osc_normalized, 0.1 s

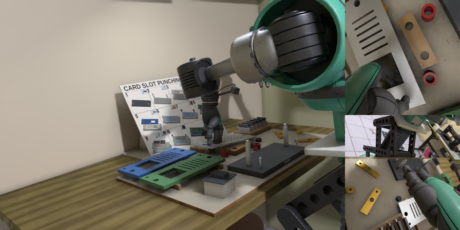R 476 -389 1004, -1 0 -100, -65 76 1, 30, tips 56 104 74, 27 143 97, 5 153 102, -18 142 101, -40 123 85. L 487 -22 853, -12 67 -73, -12 72 68, 10, tips 16 -43 120, 23 -69 125, 6 -68 123, -10 -42 57, -22 -41 52. Base. Camera -255 831 1178, 72 -67 -18, -69 -72 -9

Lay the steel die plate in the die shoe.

[0.000, 0.000, 0.000, 0.000, 0.000, 0.000, 0.37, 0.000, 0.000, 0.000, 0.000, 0.000, 0.000, 0.000, 0.000, 0.000, 0.000, 0.000, 0.000, 0.000, 0.000, 0.000, 0.001, 0.000, 0.009, 0.000, 0.004, 0.000, 1.00, 0.002, -0.014, -0.004, -0.003, 0.010, 0.001, 0.000, 0.009, 0.000, -0.002, -0.005, -0.006, 0.000, 0.000, 0.000, 0.000, 0.000, 0.000]
